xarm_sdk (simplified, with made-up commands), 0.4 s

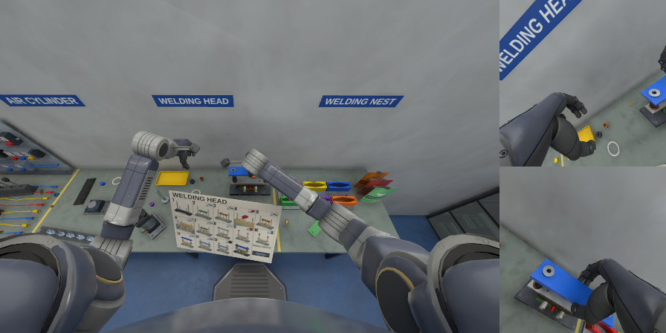R 534 -3 195, 0 -1 -100, 100 -1 0, 39, tips 16 20 124, 24 73 126, 6 74 126, -10 41 57, -22 41 52. L 521 248 284, 0 0 -100, -100 1 0, 52, tips 15 -13 124, 24 -80 126, 7 -80 125, -10 -40 66, -21 -39 60. Base. Head 0 54. Camera 107 1 821, 58 0 -81, 0 -100 0
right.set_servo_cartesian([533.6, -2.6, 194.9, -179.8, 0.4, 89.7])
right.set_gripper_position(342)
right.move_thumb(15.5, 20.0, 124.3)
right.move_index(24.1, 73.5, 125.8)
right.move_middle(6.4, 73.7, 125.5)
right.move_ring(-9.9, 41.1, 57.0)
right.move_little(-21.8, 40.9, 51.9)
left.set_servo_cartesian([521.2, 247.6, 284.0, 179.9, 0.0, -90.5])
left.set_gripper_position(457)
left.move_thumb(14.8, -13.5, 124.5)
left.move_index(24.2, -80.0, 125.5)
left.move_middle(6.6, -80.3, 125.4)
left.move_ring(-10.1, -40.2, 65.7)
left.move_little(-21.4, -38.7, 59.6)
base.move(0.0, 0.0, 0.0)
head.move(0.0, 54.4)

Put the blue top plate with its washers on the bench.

right.set_servo_cartesian([535.2, -2.6, 196.3, -179.8, 0.4, 89.6])
right.set_gripper_position(212)
right.move_thumb(16.8, 40.2, 119.7)
right.move_index(22.8, 61.0, 123.3)
right.move_middle(5.5, 63.5, 122.5)
right.move_ring(-9.9, 42.4, 55.8)
right.move_little(-21.9, 42.1, 50.7)
left.set_servo_cartesian([521.5, 247.5, 283.8, 179.8, 0.1, -90.5])
left.set_gripper_position(460)
left.move_thumb(14.9, -12.9, 124.5)
left.move_index(24.2, -80.2, 125.5)
left.move_middle(6.5, -80.3, 125.4)
left.move_ring(-10.2, -40.2, 65.7)
left.move_little(-21.1, -38.7, 59.7)
